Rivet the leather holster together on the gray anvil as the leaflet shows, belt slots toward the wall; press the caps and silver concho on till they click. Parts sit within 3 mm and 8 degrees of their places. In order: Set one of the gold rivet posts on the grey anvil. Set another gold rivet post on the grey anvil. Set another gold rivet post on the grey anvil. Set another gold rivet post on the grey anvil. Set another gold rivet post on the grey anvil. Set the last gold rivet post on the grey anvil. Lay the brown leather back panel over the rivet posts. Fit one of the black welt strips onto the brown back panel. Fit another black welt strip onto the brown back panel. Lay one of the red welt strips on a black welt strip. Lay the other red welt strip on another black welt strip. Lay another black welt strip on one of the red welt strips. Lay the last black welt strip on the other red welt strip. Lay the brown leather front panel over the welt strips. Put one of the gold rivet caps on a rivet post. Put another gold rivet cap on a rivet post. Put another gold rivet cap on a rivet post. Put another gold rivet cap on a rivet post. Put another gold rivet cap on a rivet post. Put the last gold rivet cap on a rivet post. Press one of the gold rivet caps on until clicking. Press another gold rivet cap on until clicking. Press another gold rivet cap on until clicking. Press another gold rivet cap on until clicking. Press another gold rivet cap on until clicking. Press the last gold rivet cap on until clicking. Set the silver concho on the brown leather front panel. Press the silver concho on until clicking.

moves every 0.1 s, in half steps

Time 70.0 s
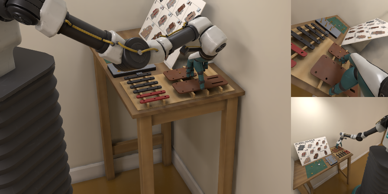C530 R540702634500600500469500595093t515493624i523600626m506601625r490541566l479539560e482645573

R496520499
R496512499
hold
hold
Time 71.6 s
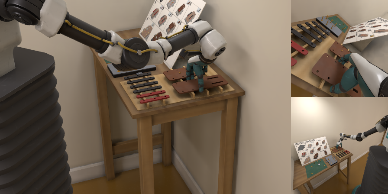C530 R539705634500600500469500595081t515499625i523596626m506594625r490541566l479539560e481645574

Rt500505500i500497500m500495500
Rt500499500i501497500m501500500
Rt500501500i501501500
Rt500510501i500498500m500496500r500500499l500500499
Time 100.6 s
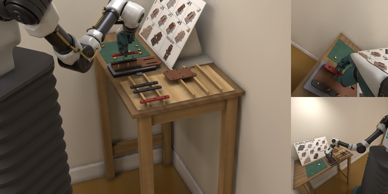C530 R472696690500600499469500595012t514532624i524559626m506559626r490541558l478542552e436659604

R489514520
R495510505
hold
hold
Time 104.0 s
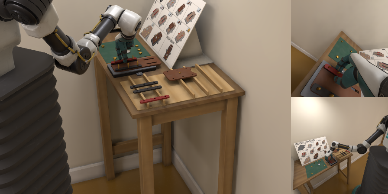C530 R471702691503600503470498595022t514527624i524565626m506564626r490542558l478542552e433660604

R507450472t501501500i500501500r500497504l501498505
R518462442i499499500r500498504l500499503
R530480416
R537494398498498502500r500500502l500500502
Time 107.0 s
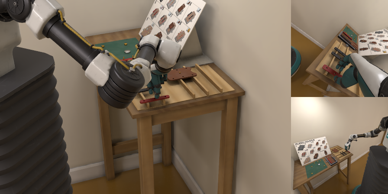C530 R501700610500600500469500595021t515528624i523565626m506565626r490540566l479539559e477640517

R496522501
R496524503
R498516502
R498508500
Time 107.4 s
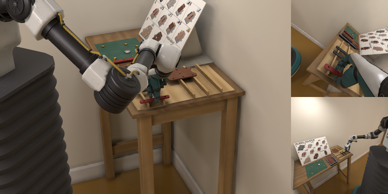C530 R501704610500600500469500595021t515528624i523565626m506565626r490540566l479539559e474645518

R498502500
hold
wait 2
R498498502t500505500i500494499m500494499
R498500502
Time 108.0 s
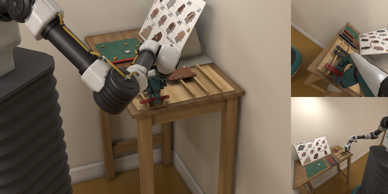C530 R501705610500600500469500595019t515529624i523563626m506563626r490540566l479539559e473645518

Rt500505500i500494500m500494500
Rt500501500i500501500m501500500
R498498500t500505498i500499499m500499499r500500499
Rt501508497i499498498m500498498r500500497l500500497
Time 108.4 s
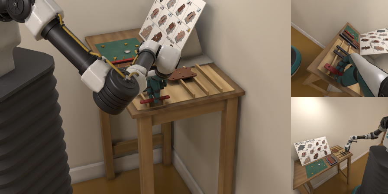C530 R501705610500600500469500595013t515532624i524560625m507560625r490540565l479539559e473646519

Rt501507498i499497499
R498496502m500496499r500500497
R498488502i500496500r500500497l501501498
R498478502t500506499l501501498
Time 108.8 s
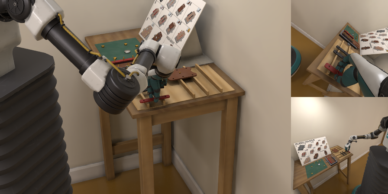C530 R501704610500600500469500595012t516532624i524560625m507560625r490540561l479540555e474645518

R496460503i500496499r500500497l501501498
R494448509r500501498l500500498
R485450539
R474466570i499498499r500501499l500501498
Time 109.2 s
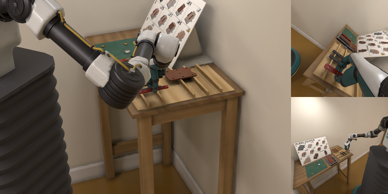C530 R499696615500600500469500595012t515532624i524559625m507560625r490541559l479540553e477641518

R463482592
R461492600t501507498r500501499
R459496603
R459498603
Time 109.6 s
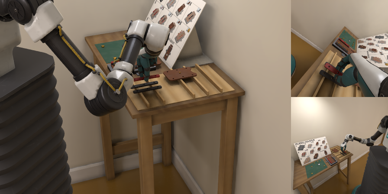C530 R492694634500600500469500595012t515533624i523560625m507560625r490542558l479541552e464664543

R457496603
R459496601
R458496599
R459496601
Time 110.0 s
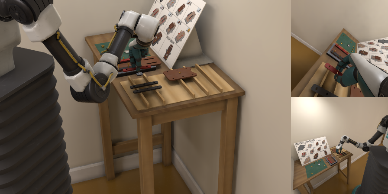C530 R484694655500600500469500595012t516533624i523560625m507560625r490542558l479541552e450670570

R459496601
R460496596
R466502581
R472506562
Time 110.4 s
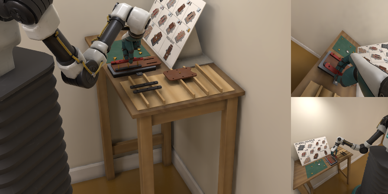C530 R478695673500600499469501595012t516533624i523560625m507560625r490542558l479541552e440667590

R482512538502500500500
R491514518
R497510505
hold
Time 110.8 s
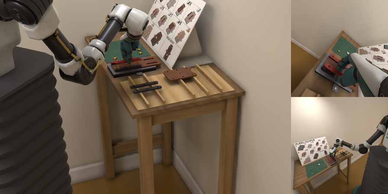C530 R476698677500600500469500595012t516533624i523560625m507560625r490542558l479541552e438665594

hold
hold
hold
R496496499
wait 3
R496500499502496498500
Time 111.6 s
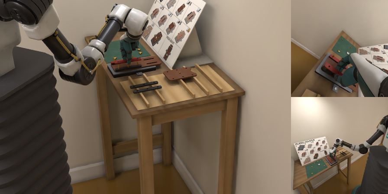C530 R476698677500600500469500595012t516533624i523560625m507560625r490542558l479541552e438665594

R496502501504494497500
R496504501
R498506498
R498508498
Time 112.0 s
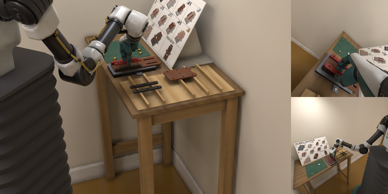C530 R476699677501600502467499594012t516533624i523560625m507560625r490542558l479541552e438666594

R498508498
R498508498
R498508498
R498508500
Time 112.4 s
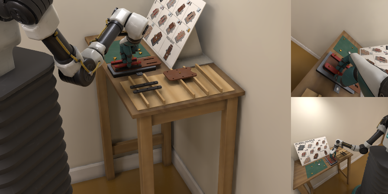C530 R476702677501600502467499594012t516533624i523560625m507560625r490542558l479541552e438666593

R498508500
R498508498
R498506498
hold
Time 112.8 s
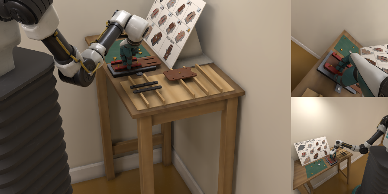C530 R476704677501600502467499594012t516533624i523560625m507560625r490542558l479541552e438666593

Rt499506498i500497499m499496498
hold
hold
R498498500t500503500i500499500m500498500
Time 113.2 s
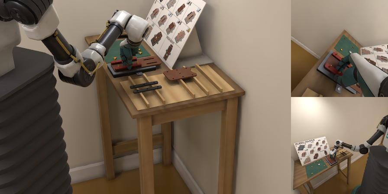C530 R476704677501600502467499594012t515532624i524560625m506559625r490542558l479541552e438666593

Rt501500500i500501500m501500500
Rt501498500i500502500m500502500
Rt500497500i500504500m500504500
Rm500503500
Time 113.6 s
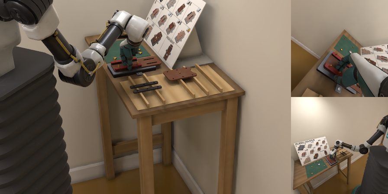C530 R476704677501600502467499594018t515530624i524563625m506562625r490542558l479541552e438666593

Rt500499500i500502500m500503500r500500502l500499502
R498486498r500499504l501498503
R497474496l500498505
R502460489r500500504l500499504
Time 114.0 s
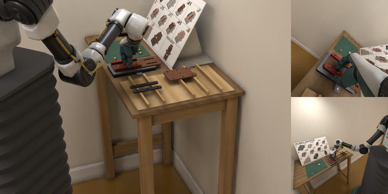C530 R476701676501600502467499594020t515529624i524564625m506565625r490541562l479539556e438666593

R508454474l500500503
R521464446r500500502
R532480417498502500500r500500502l500500502
R539494400
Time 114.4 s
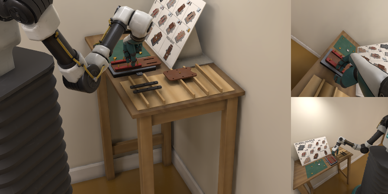C530 R481695664501600501468499595020t515529624i524564625m506565625r490541565l478539559e442668585

R539496398r500499501
R537498400498502502500r500499501
R536498406
R531504419
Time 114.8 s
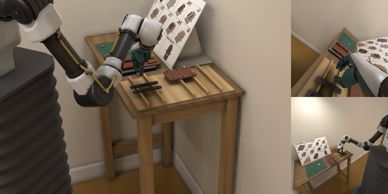C530 R489696645501600501469500595020t515529624i524564625m506565625r490540566l478539559e453670563

R524512439498502500500
R512518465
R505520485
R499514496
